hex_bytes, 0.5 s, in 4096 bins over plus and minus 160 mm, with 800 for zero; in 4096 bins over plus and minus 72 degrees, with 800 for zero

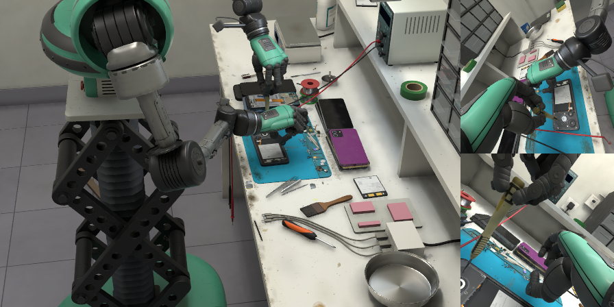R 163 1072 1591, 59 79 19, 75 -62 25, 16, tips 17 25 106, 17 68 107, 6 44 74, -10 41 66, -21 39 60. L 82 988 1673, 1 100 -7, -54 6 84, 7, tips 15 -36 125, 23 -56 125, 6 -59 125, -10 -41 60, -21 -40 54. Base. Camera 1888, -1 58 81, 100 1 0

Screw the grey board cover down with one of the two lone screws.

800800800800800800D6480080080080080080080080080080080080080080080080F7D381881E7B93B5FFF800800800800800800800800800800800800800800800800800800
